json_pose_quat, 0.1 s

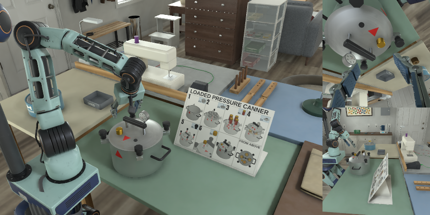R 295 -95 1081, 28 46 -84, -87 50 -1, 80. Base. Camera -410 -775 1692, 69 49 -53, 56 -83 -4
{"arm": {"position": [0.295, -0.095, 1.081], "rotation": [0.245, -0.482, 0.830, 0.135], "gripper": 0.080}, "base": [0.000, 0.000, 0.000]}

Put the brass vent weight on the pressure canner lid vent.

{"arm": {"position": [0.294, -0.105, 1.087], "rotation": [0.245, -0.482, 0.830, 0.136]}}
